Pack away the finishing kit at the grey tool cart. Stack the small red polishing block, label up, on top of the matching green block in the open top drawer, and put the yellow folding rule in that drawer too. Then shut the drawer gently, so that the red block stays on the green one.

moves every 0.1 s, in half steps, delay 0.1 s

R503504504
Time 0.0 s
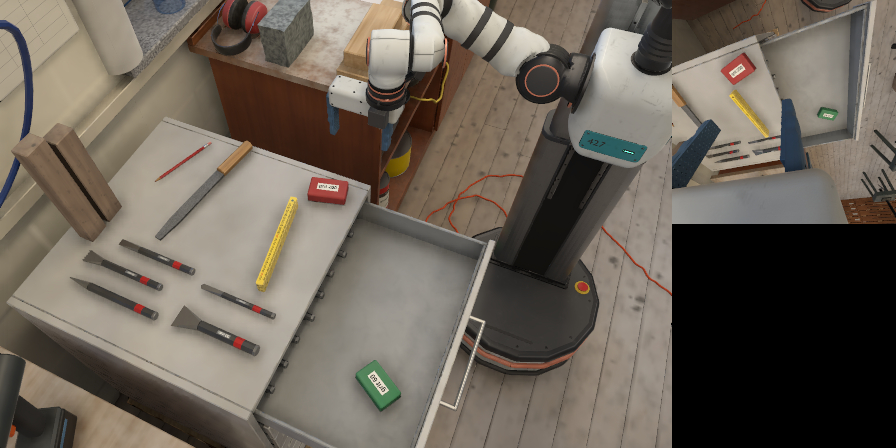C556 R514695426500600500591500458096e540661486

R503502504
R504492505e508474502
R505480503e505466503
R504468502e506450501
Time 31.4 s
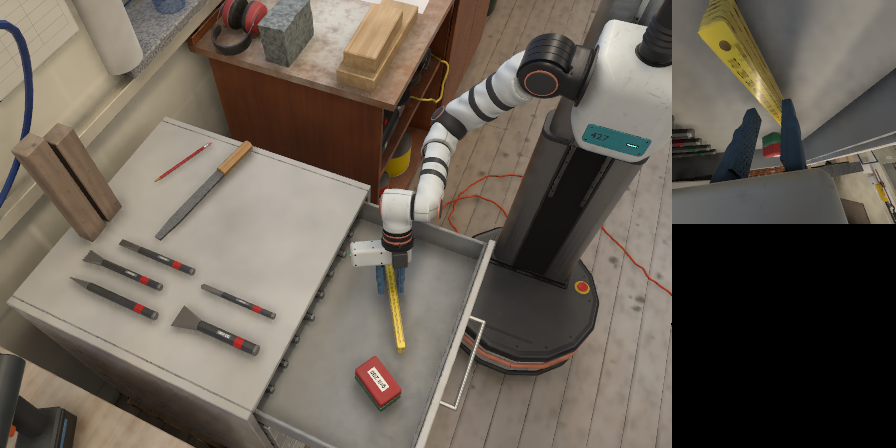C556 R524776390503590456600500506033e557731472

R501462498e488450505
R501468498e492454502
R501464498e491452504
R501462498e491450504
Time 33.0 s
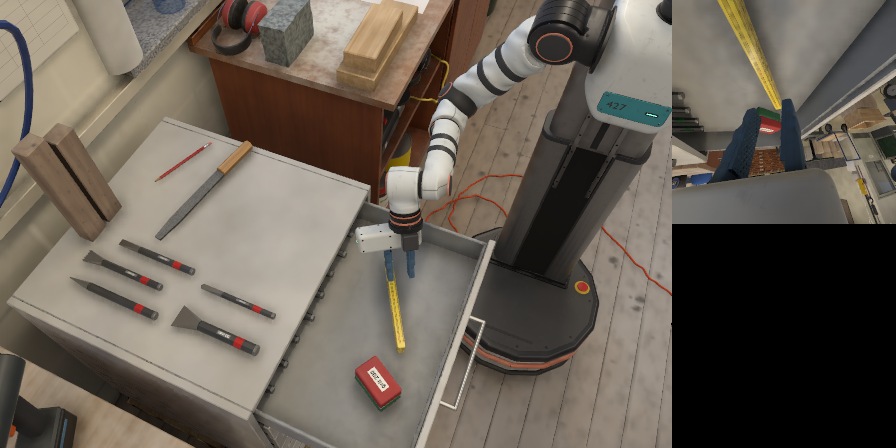C556 R529757388508590456598499517033e560714470

R561502485497466496500
R560502487497466496500
R560500487496466495500
R559500489496466495500
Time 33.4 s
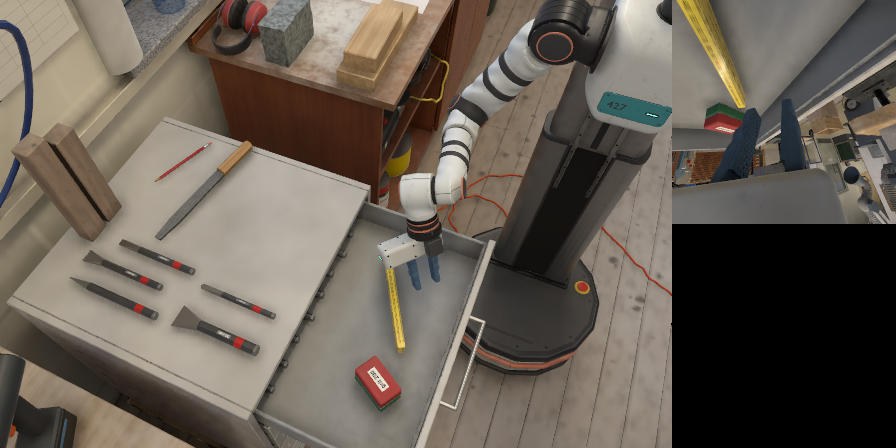C556 R543757385521588458591498542033e566718466

R558500491495468497500
R559500492495468497500
R558500493496466495500
R557500492496466495500
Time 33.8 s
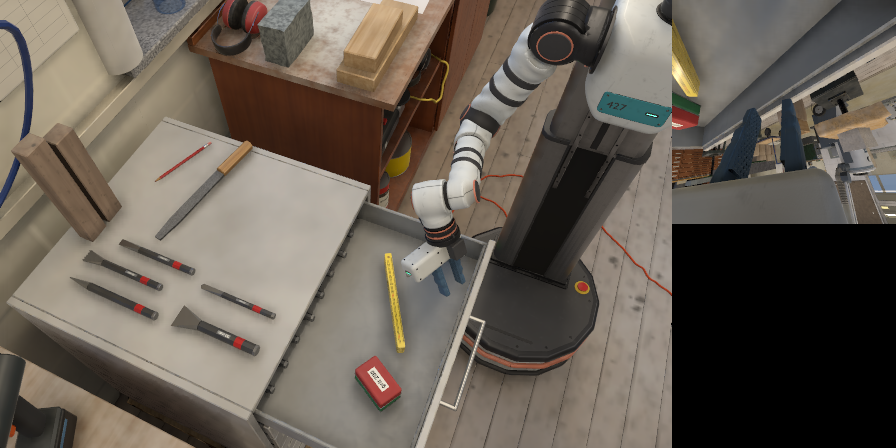C556 R556757383534586462577498564033e572722462

R556500494496468495500
R555500496496468495500
R552502497495470497500
R546508496495474497500
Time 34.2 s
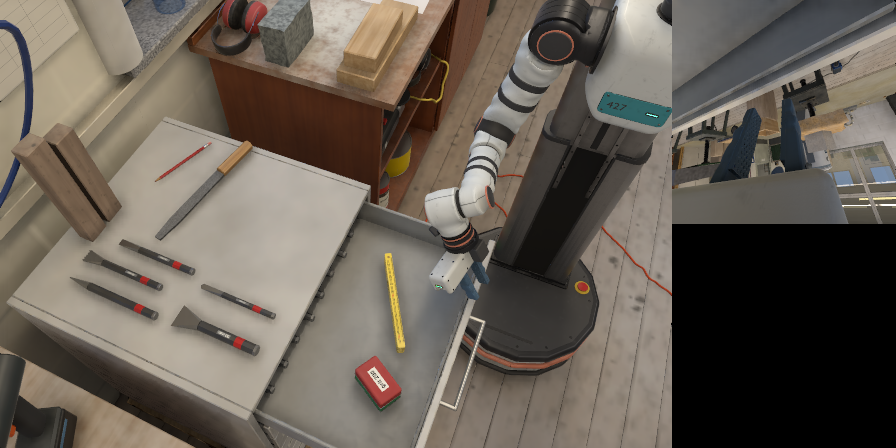C556 R568756382545584470557499582033e579724456

R538514498497478496500
R523530499499486497500
R510546499
R503544499
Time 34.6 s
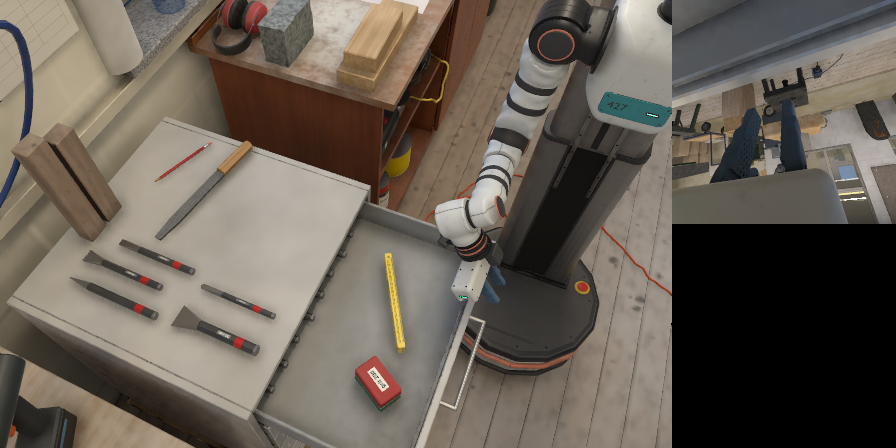C556 R576760382552582476543500590033e585725451

R502536501500500500500
R503528499
R501518498499500502500
R501510498
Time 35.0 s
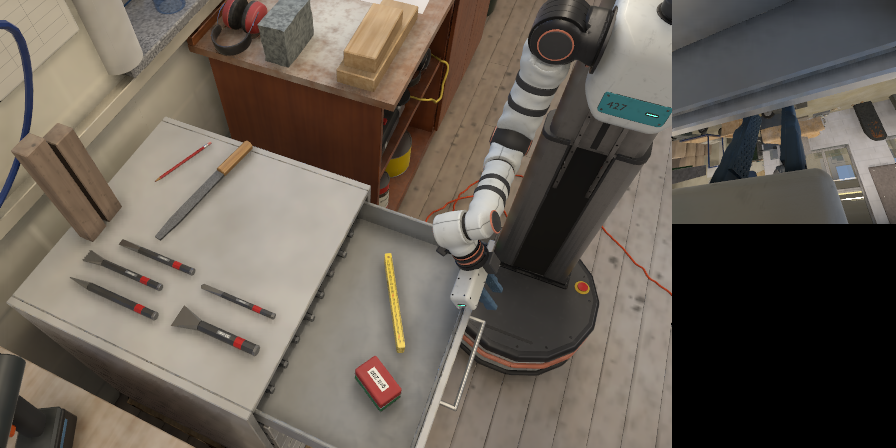C556 R576768382552582476542499591033e587725451

hold
hold
hold
R494502503
R486500508
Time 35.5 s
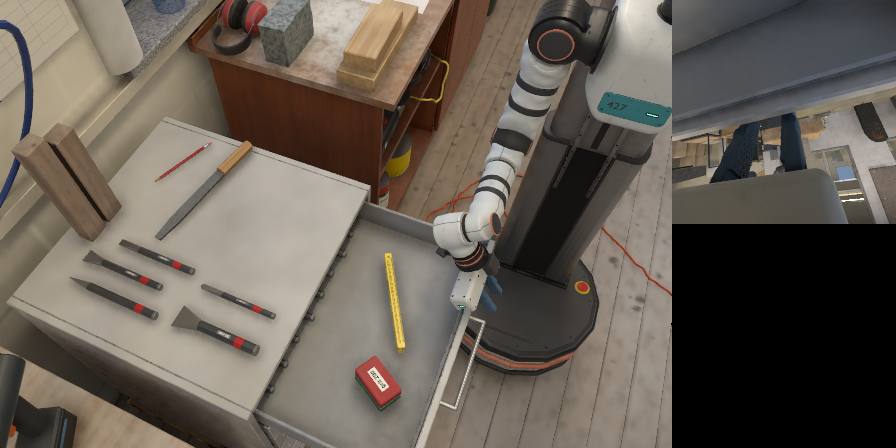C556 R576769382552582476542500591033e587725451

R481502510501500503500
R478504511503500504500
R472504514503500506500
R465504517504500509500
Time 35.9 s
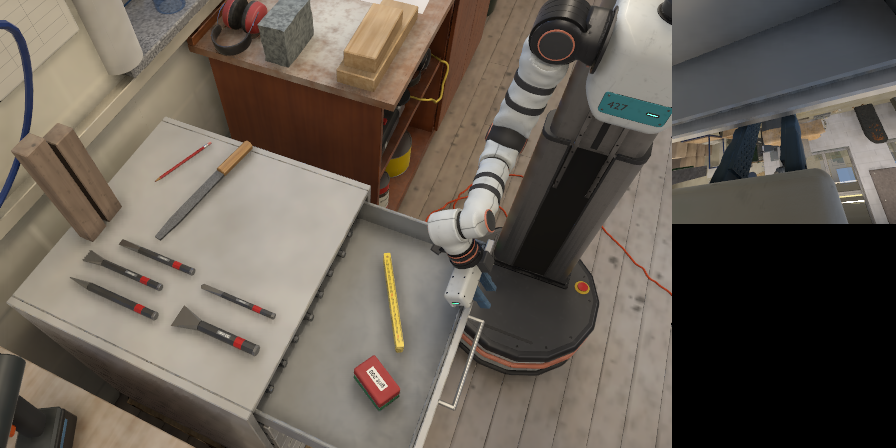C556 R573769384551583476542500591033e583725453

R457504520505500512500
R451504523507500513500
R444504526508500514500
R439504528507500516500
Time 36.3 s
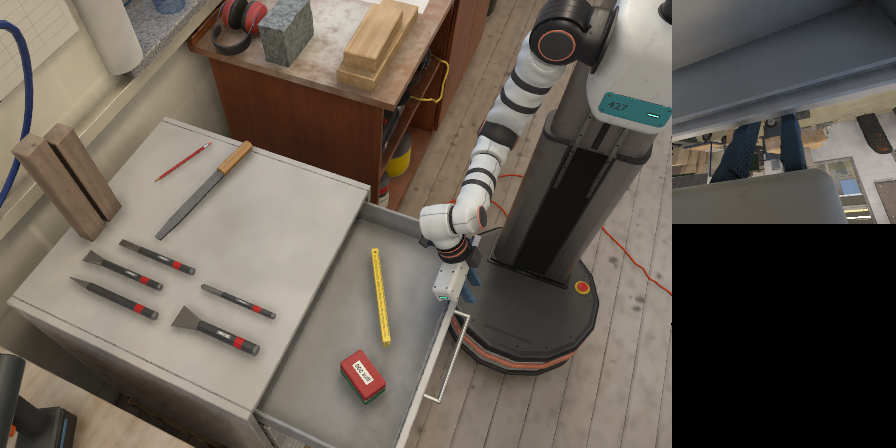C556 R564769388544587479542500591033e579724455

R436504529508500518500
R435504531508500518500
R436504529508500518500
R436504529508500518500
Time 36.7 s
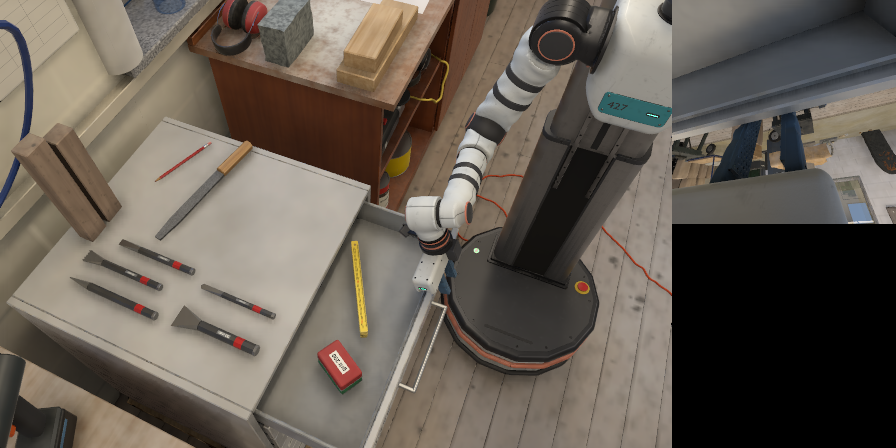C556 R551769394533593484542500591033e572722458

R436504529508500518500
R435504531508500518500
R435502531508500518500
R436502529508500518500
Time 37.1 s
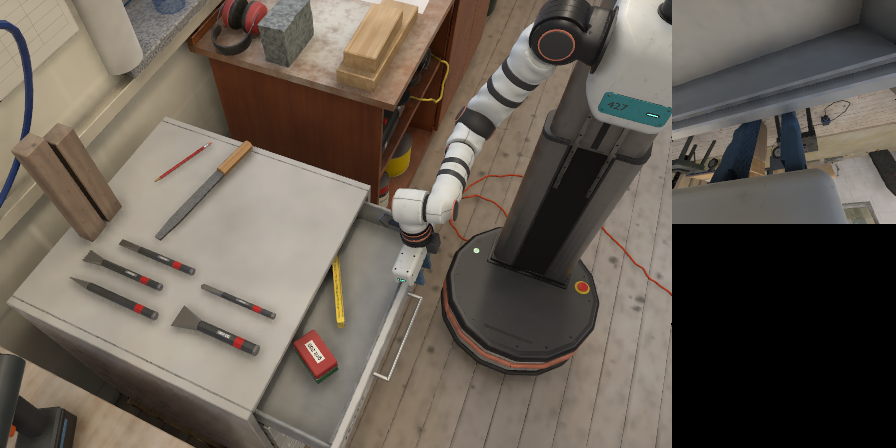C556 R538770400521597490542500591033e567720460

R436502529508500518500
R436502529508500518500
R436502529508500518500
R437502527507500516500
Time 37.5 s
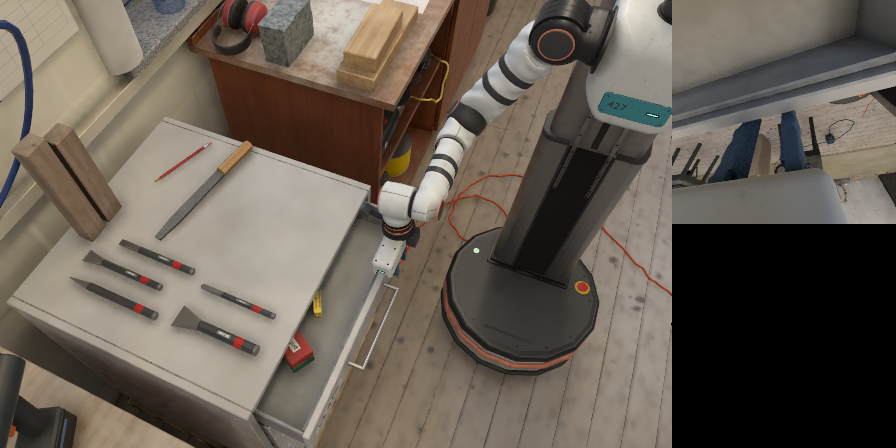C556 R524770407508600496542500591033e562717462

R444502524506500510500
R453502520
R462502516
R467502514
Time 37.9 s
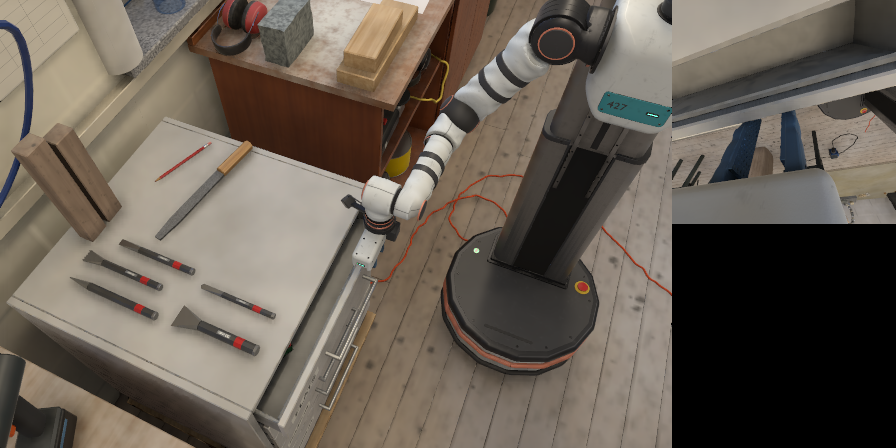C556 R512770412501600500542500591033e558714462

R473500512
R476500510
R480500507
R481502506
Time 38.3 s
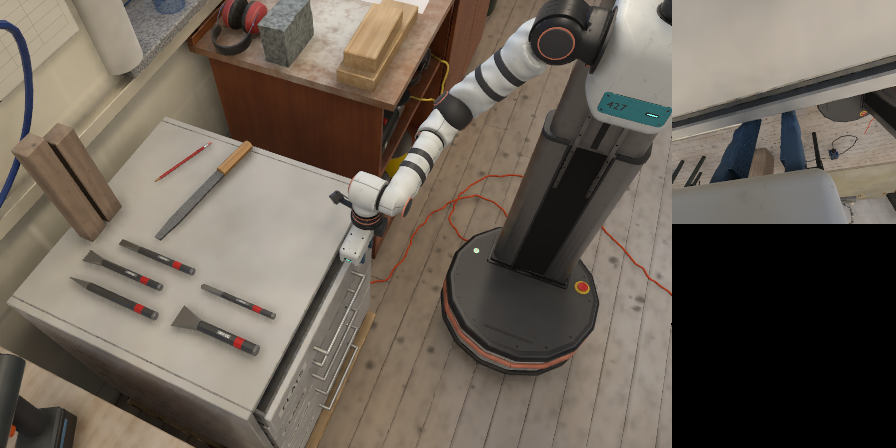C556 R506770415501600500542500591033e555712462

R483502506
R485502506
R485502506
R485502506
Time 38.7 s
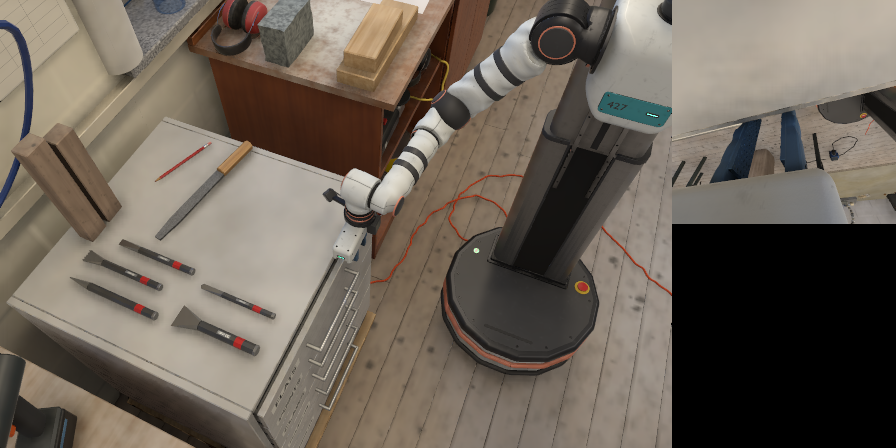C556 R503770416500600500542500591033e553711462

hold
hold
R502500496499500502540
R516498491499500502540
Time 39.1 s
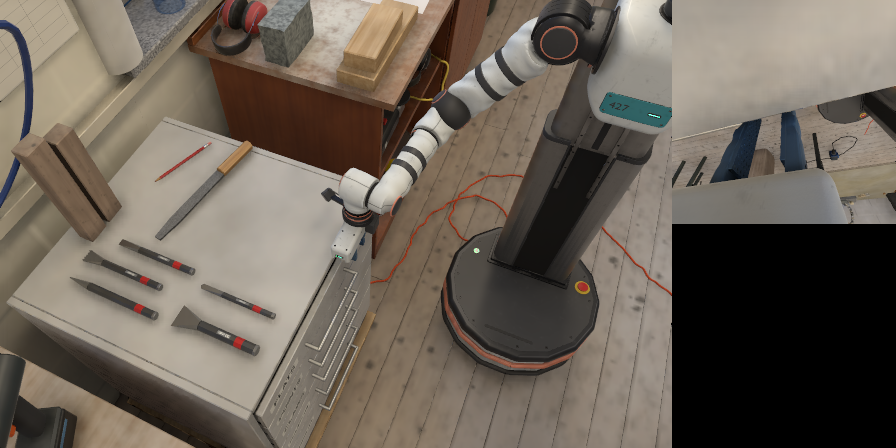C556 R502770417501600500542500591033e553710461

R540492481500500500540
R557480475500500500540
R559458471500500500524
R557442472
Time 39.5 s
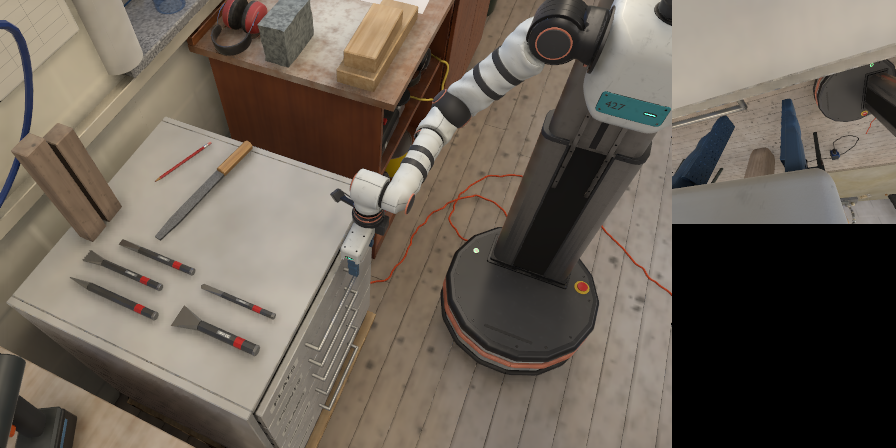C556 R509768414500600499542501591073e555712464

R546440479
R534446484
R526458487
R516474491
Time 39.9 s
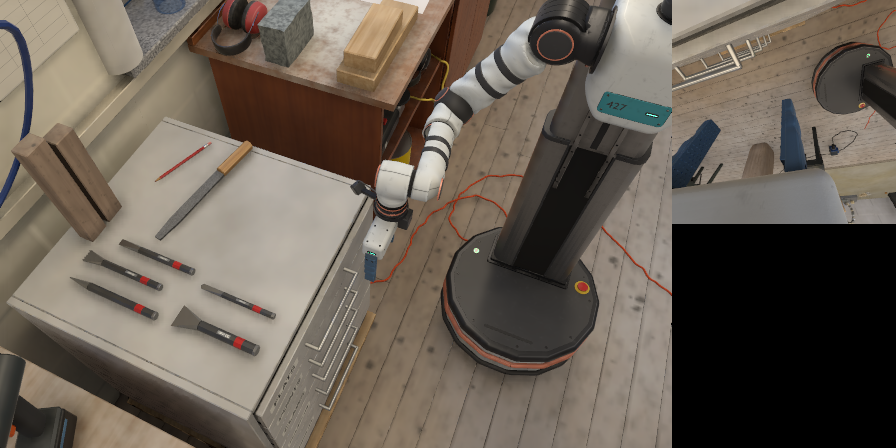C556 R519754409499600499542501591096e556712466

R510488494
hold
hold
hold
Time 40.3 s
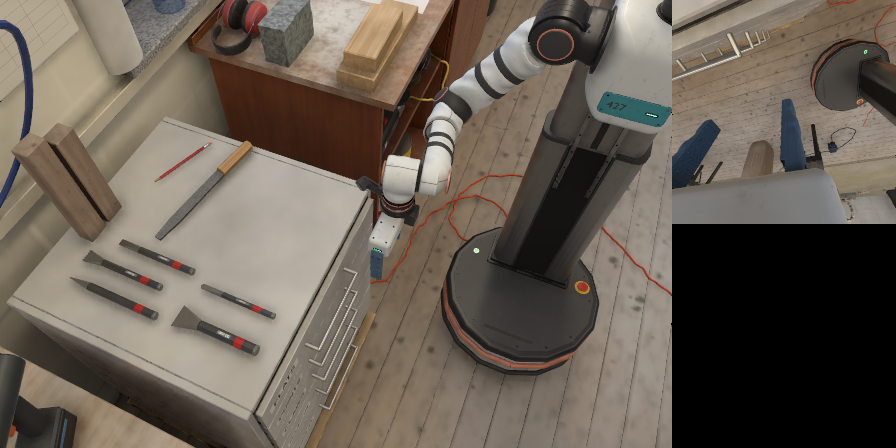C556 R521750408500600500542501591096e555712465

hold
hold
hold
hold
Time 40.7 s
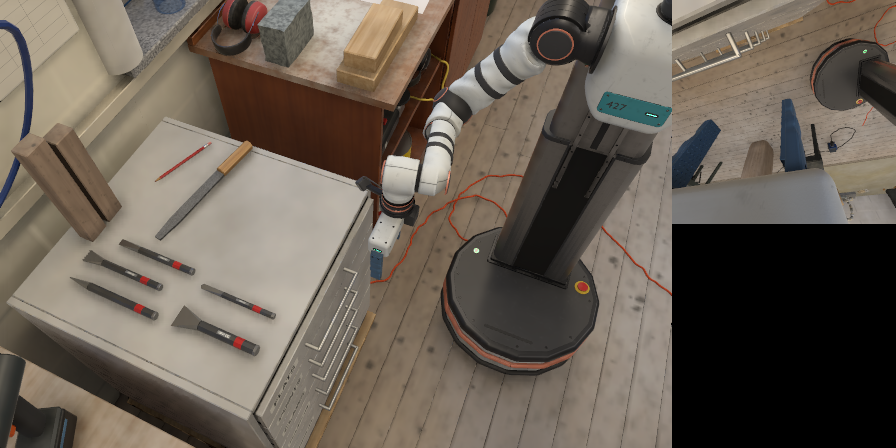C556 R521750408500600500542500591096e555712465

hold
hold
hold
hold
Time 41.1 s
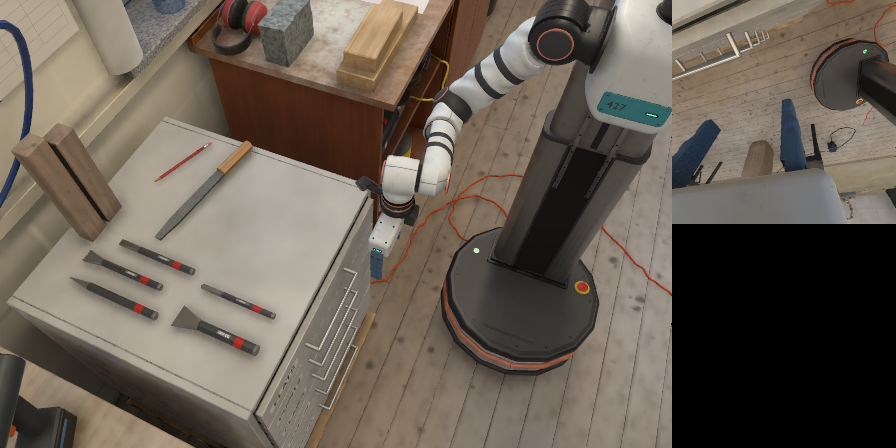C556 R521750408500600500542500591096e555712465

done
